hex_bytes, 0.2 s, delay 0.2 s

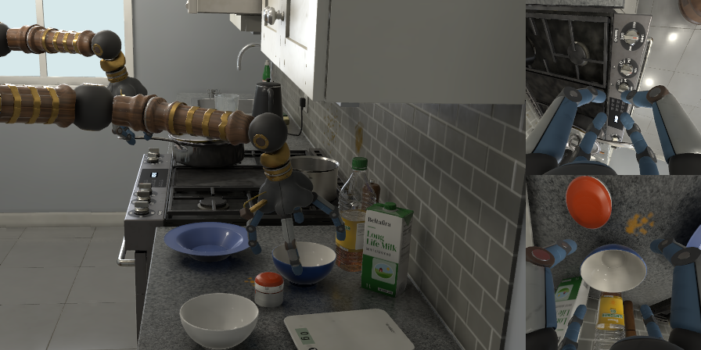R 95 553 1393, 27 94 23, 6 -25 97, 174, tips 0 -97 179, 97 0 179, 0 97 179, -97 0 179. L -359 433 1917, 26 94 20, -51 31 -80, 45, tips 0 33 179, 32 0 179, 0 -32 179, -32 0 179. Camera 659, 1 28 96, 100 -3 0

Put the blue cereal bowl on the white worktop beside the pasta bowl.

7FC8048F380080080028880084E8007BB8008018007BB801845800801800800800800800800C55800800800800800800800800800800800800
